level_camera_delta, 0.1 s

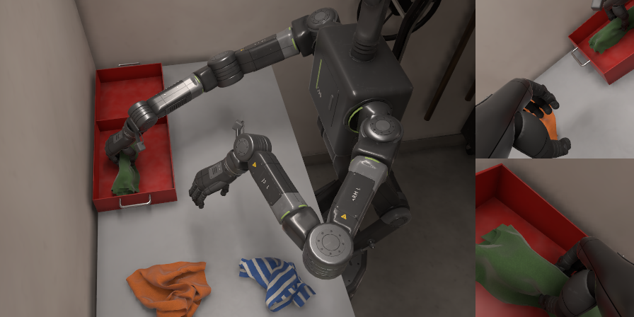R -381 1211 929, 3 100 1, -98 3 -18, 14, tips 17 19 124, 21 49 125, 4 47 125, -12 47 122, -28 87 110. L -69 1042 697, 0 100 0, 99 0 16, 47, tips 15 -16 124, 21 -78 125, 4 -78 125, -13 -78 122, -28 -80 110. Base. Camera 1234, 0 79 62, 100 0 0

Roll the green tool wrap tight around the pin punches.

R499494500499500502486t502540486i497476487m502489494r501495497l500502500 L500500500500500500499t500500500m500500500r500500500l500500500 B500500500
